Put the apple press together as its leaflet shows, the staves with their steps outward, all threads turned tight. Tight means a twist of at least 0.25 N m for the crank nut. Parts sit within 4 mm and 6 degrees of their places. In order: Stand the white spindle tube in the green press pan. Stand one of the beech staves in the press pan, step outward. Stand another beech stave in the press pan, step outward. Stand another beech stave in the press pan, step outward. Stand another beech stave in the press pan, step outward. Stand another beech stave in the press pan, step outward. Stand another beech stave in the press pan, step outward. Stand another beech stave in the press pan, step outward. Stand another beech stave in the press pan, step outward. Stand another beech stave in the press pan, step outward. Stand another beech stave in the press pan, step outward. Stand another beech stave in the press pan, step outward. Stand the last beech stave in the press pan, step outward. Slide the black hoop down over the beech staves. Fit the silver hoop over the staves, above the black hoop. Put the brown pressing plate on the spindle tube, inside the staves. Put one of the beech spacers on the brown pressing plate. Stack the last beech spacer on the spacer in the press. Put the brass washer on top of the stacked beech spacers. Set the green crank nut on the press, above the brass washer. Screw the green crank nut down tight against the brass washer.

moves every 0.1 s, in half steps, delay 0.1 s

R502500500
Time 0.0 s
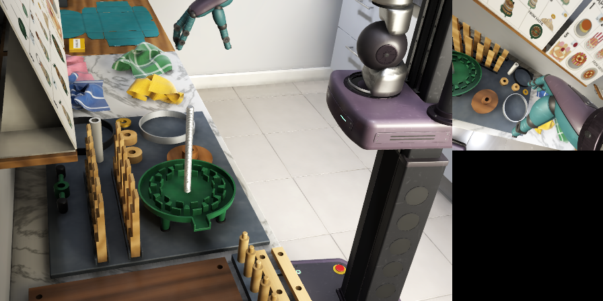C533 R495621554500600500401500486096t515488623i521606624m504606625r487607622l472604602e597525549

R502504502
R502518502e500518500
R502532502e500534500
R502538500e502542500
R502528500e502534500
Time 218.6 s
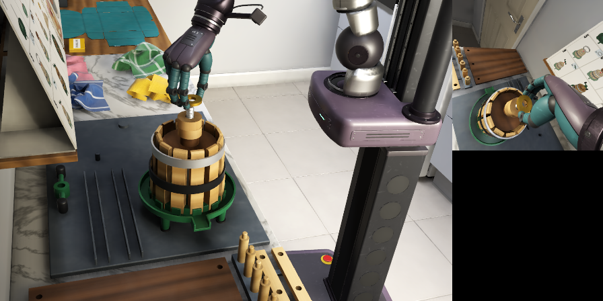C533 R491623488501600500439501421034t515520624i524570625m506569626r490540561l480538555e564536568

R502506502501500504500
R501514504501500506500
R501522504
R502524502499500504500
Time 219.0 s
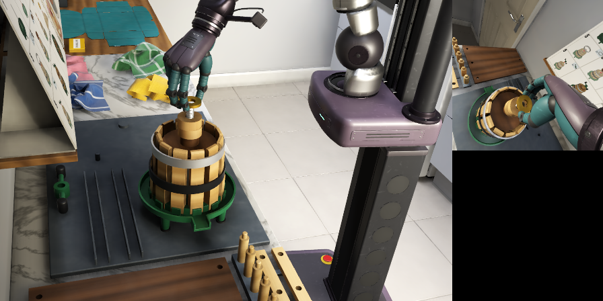C533 R491625488499600501439500421034t515520624i524570625m506569626r490540561l480538555e564536567

R502528502
R502526502
R502518502
hold
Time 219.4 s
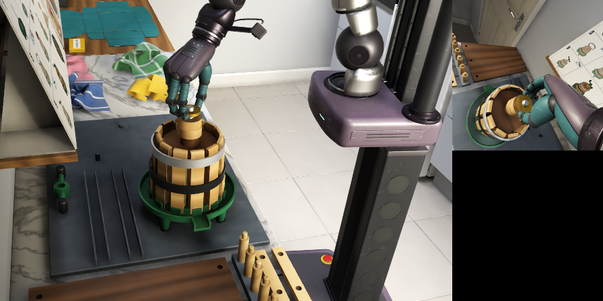C533 R490630488498600501439499421034t515520624i524570625m506569626r490540561l480538555e561537567

hold
hold
R502498502500496500500t501513498i499494499m500493498l500499500
R502498502500494500500t500505499i500498499m500497499l500499500
R502498502500494500500t500499500i500501500m500501500l500501500
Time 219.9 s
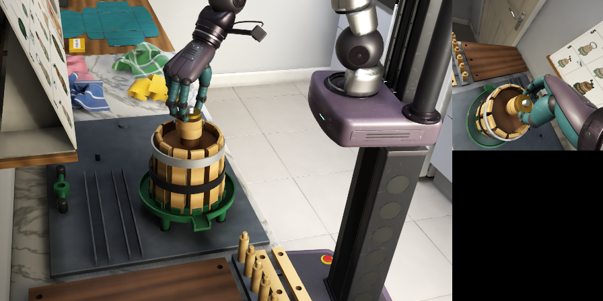C533 R490630488497600501439499420034t515520624i524570625m506569626r490540561l479538555e561537567

Rt500497500i500503500m500503500l500501500
R504494503t500496500i500505500m500505500
R504486503t500491500i500510500m500514499r500500502l500500502
R502468502t500494500m500510499e511498510
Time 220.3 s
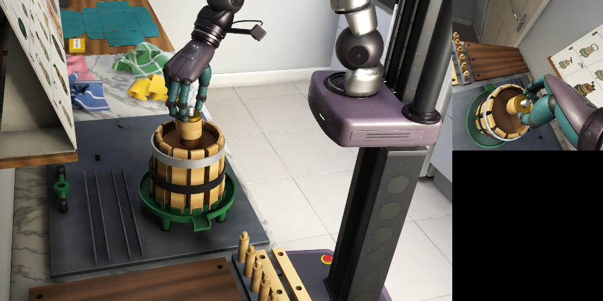C533 R490630488497600501442499419041t515517624i524573625m506572626r490540561l479539555e560537568

R502452502t500498500m500506500r500500503
R502458502l500500502
R497474504r500500502
R466496507500508500500m500499500r500500502
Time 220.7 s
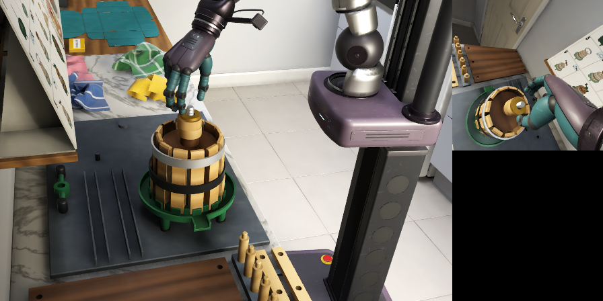C533 R490624488497600501442499419055t515512624i524581625m506582625r490540564l479539557e563537569

R432516509500516500500l500500501
R405546512500524498500l500500501
R390574512498528498500
R387594511498532500500l501501501
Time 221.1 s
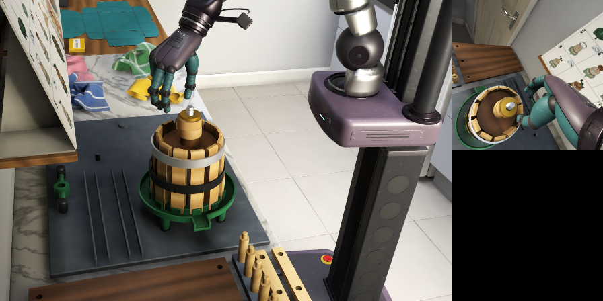C533 R479628489498600501434500425054t515512624i524581625m506581625r490540566l478538559e552541566

R389604512500532500500
R391606510500532502500
R389606510500532502500
R389606510500532502500
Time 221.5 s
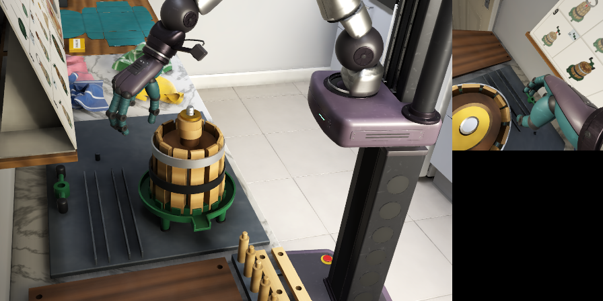C533 R461643491500600501422500437054t515512624i524581625m506581625r490540566l479539560e540548559

R389608510500532500500
R389608510500534500500
R389606510500534502500
R393600510500532502500
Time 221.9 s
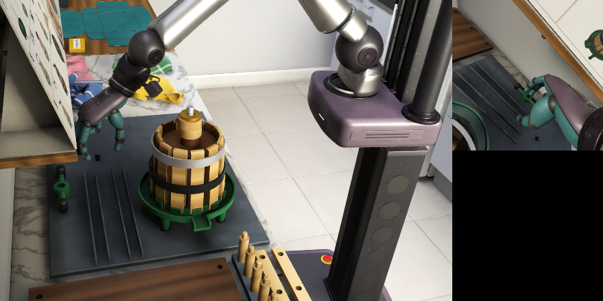C533 R439664492501600501411501455054t515512624i524581625m506581625r490540566l479539560e523566545

R401592510500528502500
R423572509500522502500
R448550507500516502500
R473526504
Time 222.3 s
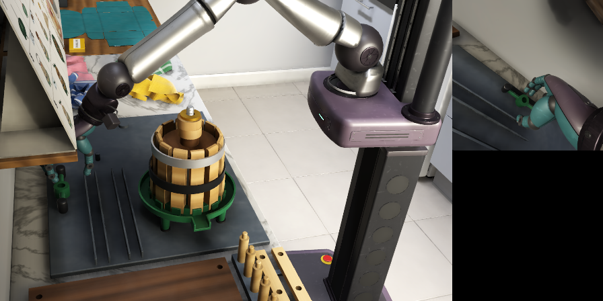C533 R424678493501600501405501469054t515512624i524581625m506581625r490540566l479539560e516579538

hold
hold
hold
hold
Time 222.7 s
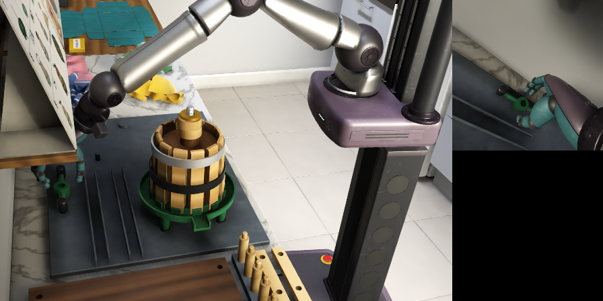C533 R421682493500600500404501472054t515512624i524581625m506581625r490540566l479539560e515584536

R499510504t500505500i500495500m500495500
R497520504
R495528503t500505500i500495500m500495500
R495528503t500504500i500495500m500495500
R497520504t500504500i500495500m500495500
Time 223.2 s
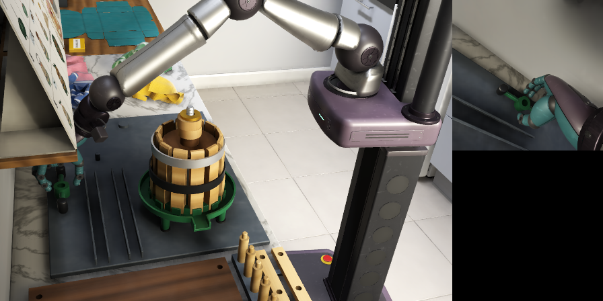C533 R420686494501600500404501472044t515517624i524576625m506576625r490540566l479539560e513587536

Rt500504500i500496500m500495500
Rt500504500i500496500m500495500
R502498502t500504500i500496500m500495500
Rt500504500i500496500m500495500
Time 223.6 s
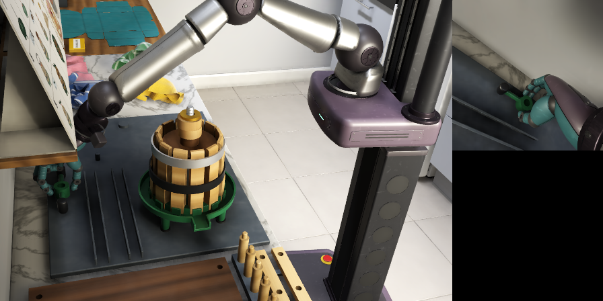C533 R419688494500600500404500472034t515521624i524571625m506570625r490540566l479539560e513588536

Rt500501500i500496500m500495500
Rt500499500i500496500m500494500
Ri500495500m500500499
Rt500508499i499498500m500497499
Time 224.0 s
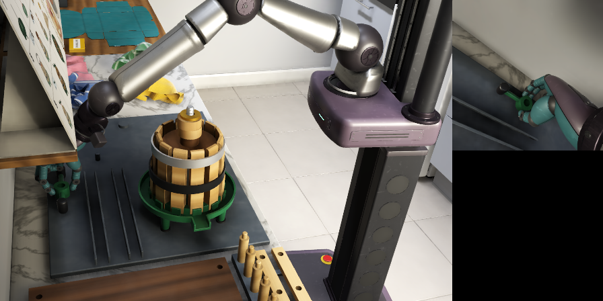C533 R419688494500600500404500472029t515522625i524566625m506565626r490540566l479539560e513588536

Rt502523494i498494498m500492496r500500498l500500498
Rt503533489i498488496m499485494r500500497
Rt502525492i498489496m499488495l500500497
Rt502523493i498488496l501499496
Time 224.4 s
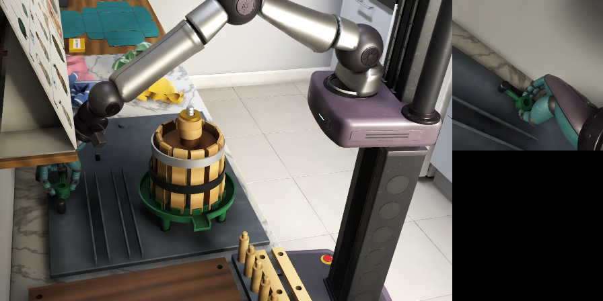C533 R419688494500600500404501472024t515526624i524566625m506564625r491540564l479539558e513588536

hold
hold
hold
hold
hold
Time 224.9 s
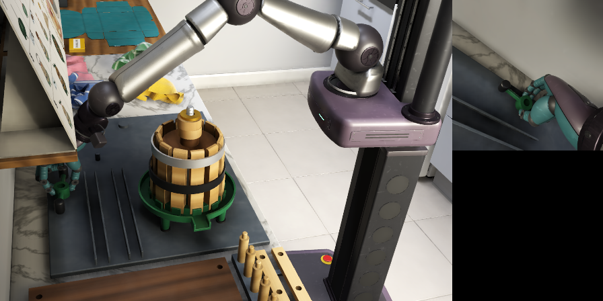C533 R419688494500600500404500472024t515525624i523566625m506563625r491540563l480538554e513588536

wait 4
R502490502
R504482503
R512468504
R523460508
R536454512
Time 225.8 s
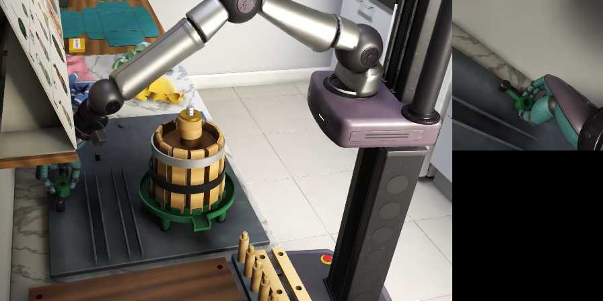C533 R420685494500600500404501472024t515525624i523566625m506563625r491540563l480538554e514584536

R551454513500498500500
R562450494500482500500
R574446470500460500500
R586436446498438500500
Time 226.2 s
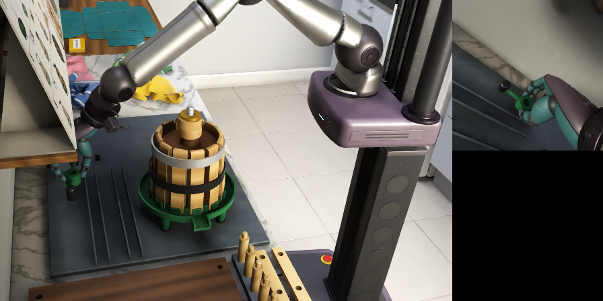C533 R429677494500600501406500467024t515525624i523566625m506563625r491540563l480538554e519573540

R597426429498424500500
R604416422498416500500
R609412419500414500500
R609412419500412500500e487512577
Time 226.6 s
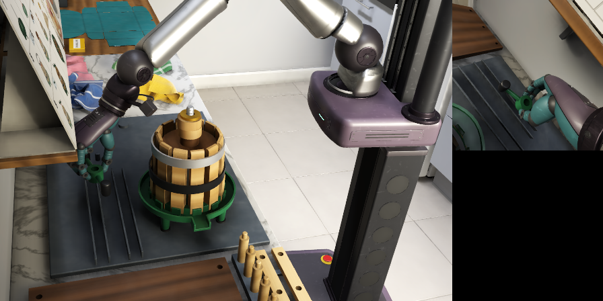C533 R443667484500600500424500435024t515525624i523566625m506563625r491540563l480538554e520568552

R609414417498412500500
R609414419498412498500
R609414421498412498500
R607414433498412498500
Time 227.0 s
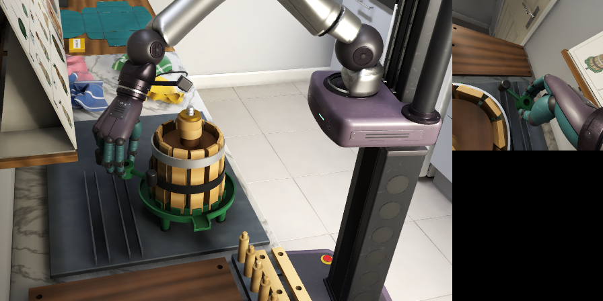C533 R462653470499600501467501406024t516525624i523566625m506563625r491540563l480538554e518570562

R603414454498412498500
R588410507498414498500
R572402557498414498500
R560396591498414498500
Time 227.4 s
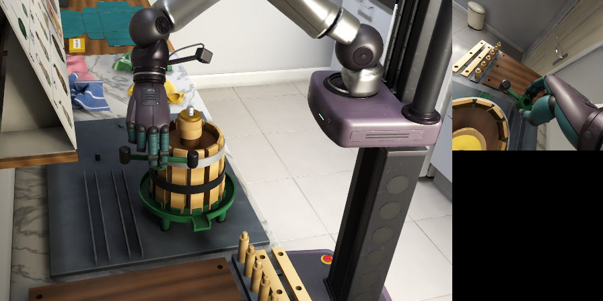C533 R481637462499600501524501403024t516525624i523566625m506563625r491540563l480538554e516573564

R554394602500414498500
R546412601500416498500
R536438597500422498500e493512517
R521472579501438496500
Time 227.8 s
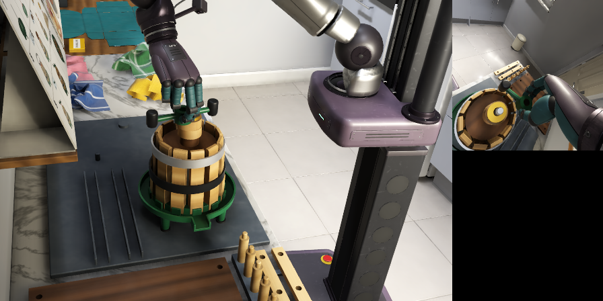C533 R489621479498600500568501426024t516525624i523566625m506563625r491540563l480538554e517572570

R510498559501456496500
R504508535502476498500
hold
R503498507500496500500
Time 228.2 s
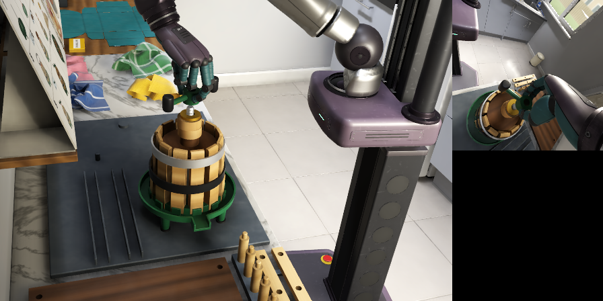C533 R491620488499600500584500445024t516525624i523566625m506563625r491540563l480538554e516575572

hold
hold
R502498502
R502502502
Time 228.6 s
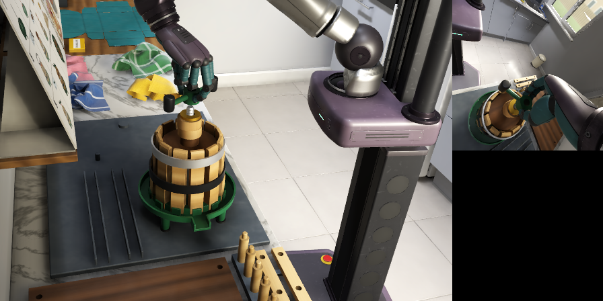C533 R491620488500600500584500446024t516525624i523566625m506563625r491540563l480538554e516575572

R500510502502500500500
R500514502
R500514502
R502510502
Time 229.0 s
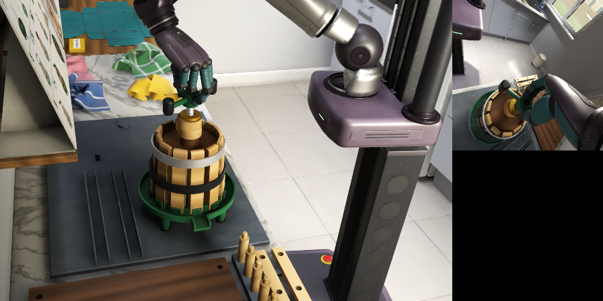C533 R491622488500600501584501446024t516525624i523566625m506563625r491540563l480538554e516575572

R502506502
R502502502500508500500
R501500504500524500500
R501500504500554500500
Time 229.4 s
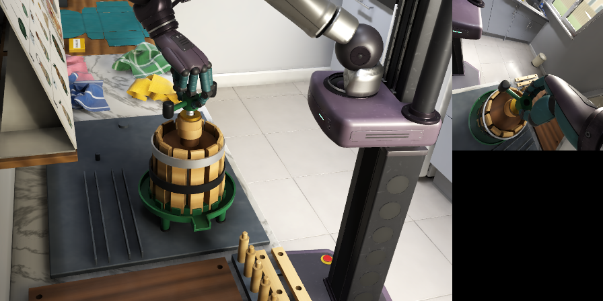C533 R491623488500600501582501442024t515525624i523566625m506563625r491540563l480538554e516575573

R499500504500590500500
R499500504500618500500
R499500506500632502500
R501500506500638502500
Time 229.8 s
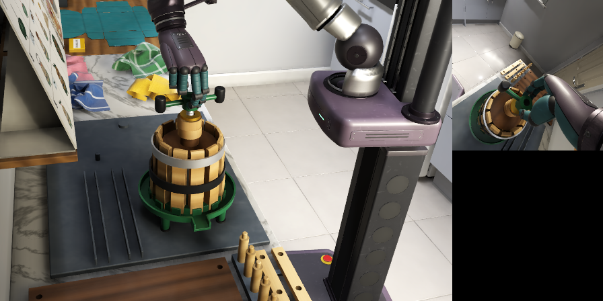C533 R490623488500600502543501410024t515525624i523566625m506563625r491540563l480538554e523568581

R501500506500638502500
R501502506498636502500
R503502507498630502500
R503502507500622502500
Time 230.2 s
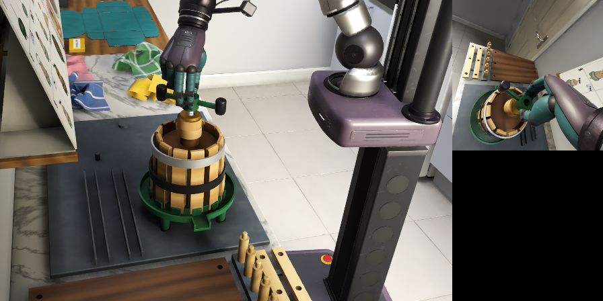C533 R490624488501600501456502410024t515525624i523565625m506563625r491540563l480538554e553542577

R503500505500612502500
R503500505500602502500
R505500505500596502500
R505500505500596502500e523494449
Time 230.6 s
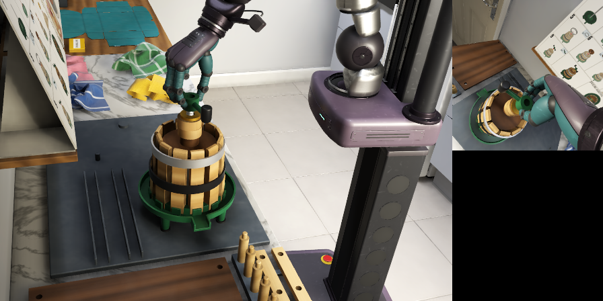C533 R490624489502600500411502454024t515525624i523565625m506563625r491540563l480538554e570534560

R503498505500598502500
R503498505500584502500
R503498505502554502500
R504498503502526502500
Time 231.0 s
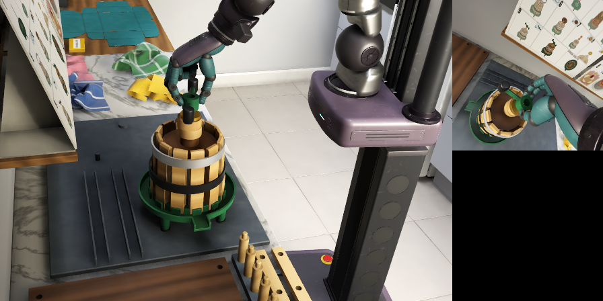C533 R491624489501600499400501498024t515525624i523566625m506563625r491540563l480538554e570534555

R502498502
hold
hold
R502498502500504500500t502519495i499491498m500491497l500499500
R502500502500506500500t501507499i500496499m500496499l500499500
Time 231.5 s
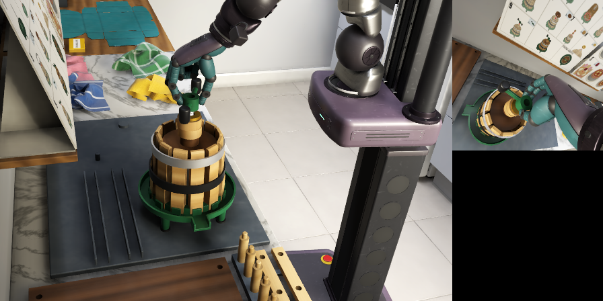C533 R491624489501600500400501505024t515525624i523566625m506563625r491540563l480538554e569535553

R502500502500506500500t500499500i500501500m500501500l500501500
Rt500497500i500503500m500503500l500501500
R504496503t500496500i499505500m500505500
R504486503t501489500i500513500m500515500r500500501l500500502
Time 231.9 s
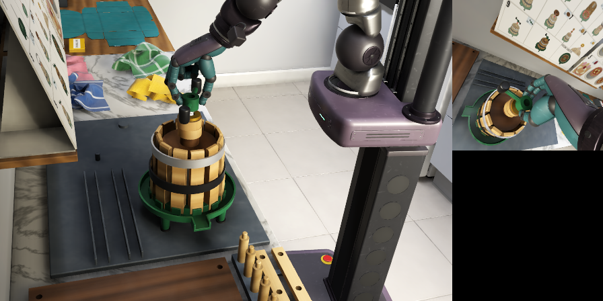C533 R491624489501600500400501508028t514523624i524567625m506565625r491540563l479539554e569535553

R504466503t501491500i500510500m500513500r500500502l500500503
R510450502498500498500t500495500
R537446496498500486500r500500502l500500503
R567452487498498473500
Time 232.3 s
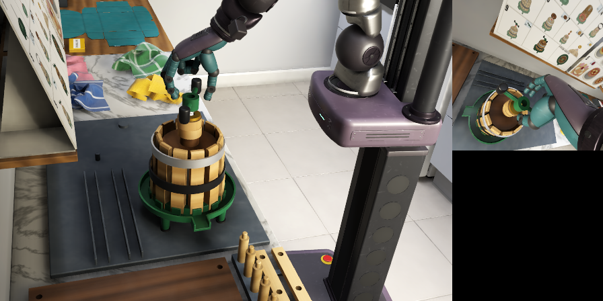C533 R491620489501600500400501508050t515514624i523579625m506579625r491540565l479539557e571534553

R590464481498496463500
R597472478499494459500
R584482482498494463500
R563486488498496473500
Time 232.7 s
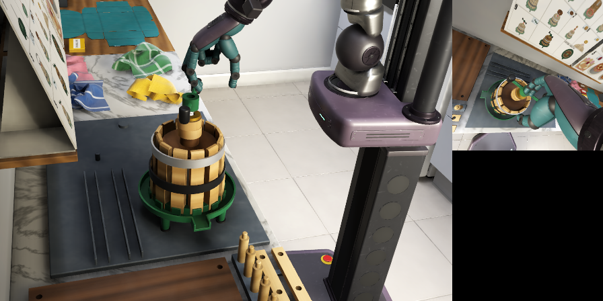C533 R507612485522598499403522506050t515514624i523579625m506580625r491540566l479538559e575533555

R537492494499498484500
hold
Rm501500500
hold
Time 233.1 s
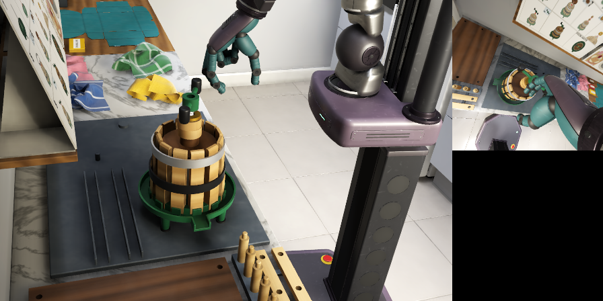C533 R513611484531595499405531504050t515514624i523579625m506580625r491540566l479538559e576533556

hold
Rt505502501i501504500
Rt530518498i502520498m500512502r499499505l500500502
Rt550540486i502540491m499538499r498509535l499500515
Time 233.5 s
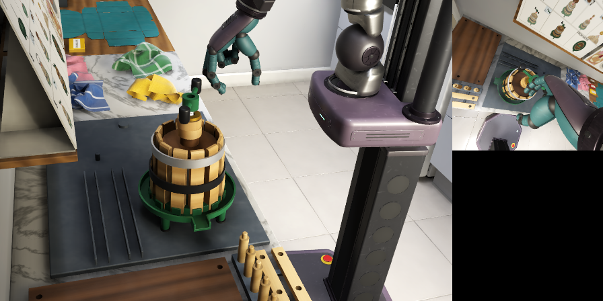C533 R513611484531595499405531504051t518515625i524582625m507580625r491540566l479538559e575533556

Rt547559468i502553477m498558487r494552553l493523541
Rt518566456i501541475m498555477r493596529l483566536
Rt488554462m498534479r495587499l481580508
Rt483531477i501509491r498548482l487558485
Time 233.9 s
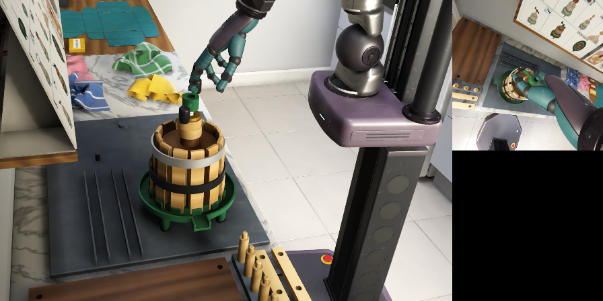C533 R513611484531595499405531504037t568592582i526640600m505648607r483625613l463598602e575533555

Rt490512491i501502498m500502498
Rt497497505i501495506m500474518r500493505l500504497
Rt495488514i502481517m500419517r503451517l502482512
Rt487481518i502475519m501395477r506408493l511437512
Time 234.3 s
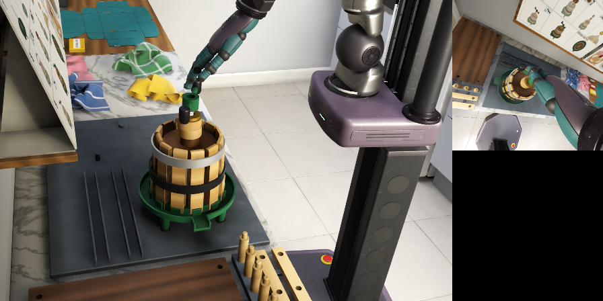C533 R513611484531595499405531504021t556601578i527639602m504635617r483632609l460620589e575533556

Rt479480516m501423440r506415453l517420478
Rt481489506i501489506m501471446r503455440l514443453
Rt490495502i500491504r501491462
Rt497498499m500501494l503499485
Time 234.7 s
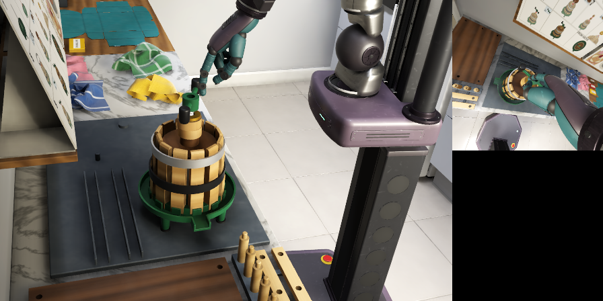C533 R513611484531595499405531504000t533581594i529614619m505540566r490538562l477537560e575533556

Rt500497501r500500496l501501495
R501508504t500497501l500500498
R501522504t500498500l500500498
R502538502l500500499
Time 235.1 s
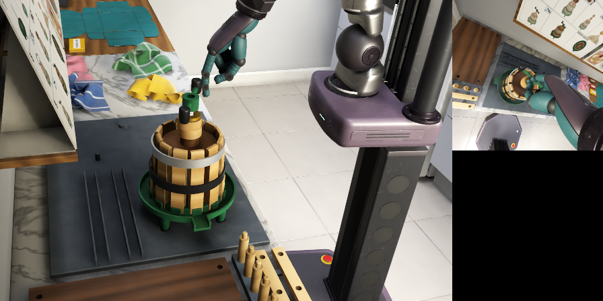C533 R513612484531595499405531504000t533578595i529610621m505540564r490537558l478537555e575533555

R500548500
R493544495
R480530486
R458514483
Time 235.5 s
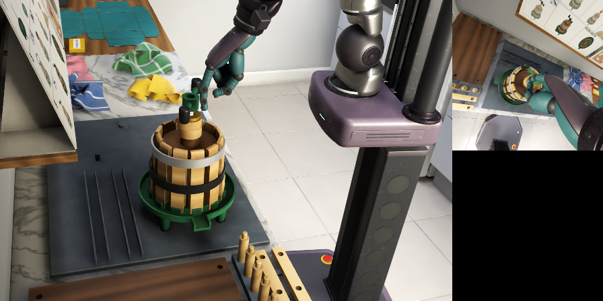C533 R512620482531595499405531504000t533578594i529610621m505540564r490537558l478537555e571534554

R433506487
R419502511
R417500547
R440500581i500503499
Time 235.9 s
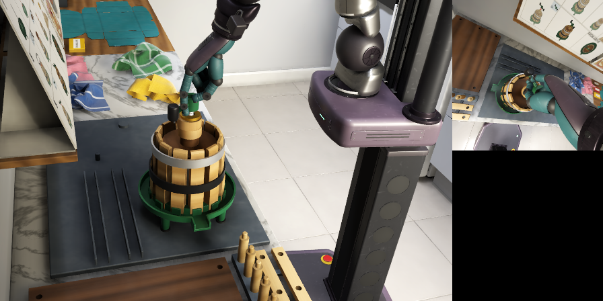C533 R499621483532595499405532504000t533578594i529607622m505540564r490537558l478537555e563537551

R476498604
R524498601i499503499
R567498586
R593500548
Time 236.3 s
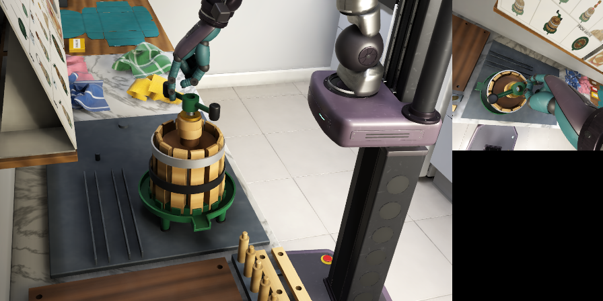C533 R500621499531595498405531504000t533578594i530612620m505540564r490537558l478537555e573534557

R605502503
R592502459i499498501
R566502422i499497502
R524500403i500496502
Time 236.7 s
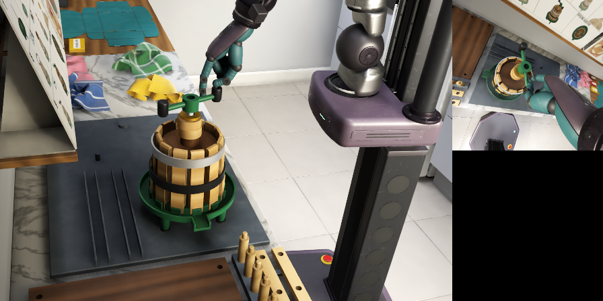C533 R514621497531595498405531504000t533578594i528613620m505540564r490537558l478537555e583532559

R480500401e404520468
R440500421
R408502456i502500500
R400500503
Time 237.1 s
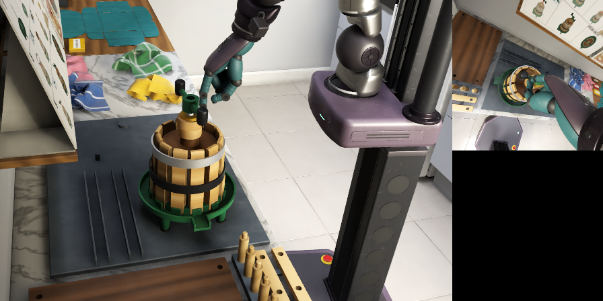C533 R510621481531595499405531505000t533578594i528608623m505540564r490537558l478537555e570535554

R409500550i501501499
R439500585
R480500606i500502499
R525500602i500503499
